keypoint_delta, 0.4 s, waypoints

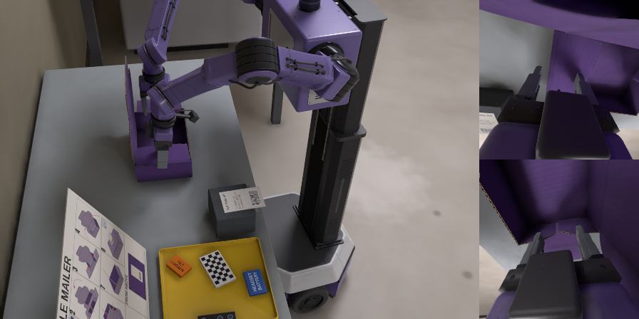R -243 1064 1366, -1 100 0, -99 -1 -16, 65. L -205 1055 1137, -11 99 -3, -16 1 99, 66. Base. Camera 1147, 2 68 73, 100 -2 0

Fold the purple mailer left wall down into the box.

R498507500507500502498501501 L527551503435483486437482486 B500500500
